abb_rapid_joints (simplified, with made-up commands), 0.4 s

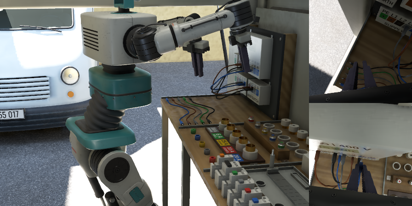R joints 109 24 -102 83 -87 80 -102, 582 -114 201, 29 -2 -96, -33 -94 -8, 10. L joints 81 32 -73 98 73 -100 77, 515 145 137, 19 5 -98, 26 -97 0, 15. Torso joints 338. Base. Camera -511 -1349 540, 44 85 -29, 88 -47 -1
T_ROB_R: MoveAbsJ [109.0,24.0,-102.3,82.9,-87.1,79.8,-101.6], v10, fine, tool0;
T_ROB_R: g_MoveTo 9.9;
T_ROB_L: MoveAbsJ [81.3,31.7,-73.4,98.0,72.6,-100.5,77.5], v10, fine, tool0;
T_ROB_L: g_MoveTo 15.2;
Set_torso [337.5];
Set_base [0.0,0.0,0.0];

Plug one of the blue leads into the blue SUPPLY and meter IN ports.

T_ROB_R: MoveAbsJ [108.5,23.7,-102.4,81.0,-87.3,79.5,-103.1], v30, fine, tool0;
T_ROB_R: g_MoveTo 0.2;
T_ROB_L: MoveAbsJ [81.3,31.7,-73.4,98.0,72.7,-100.4,77.4], v10, fine, tool0;
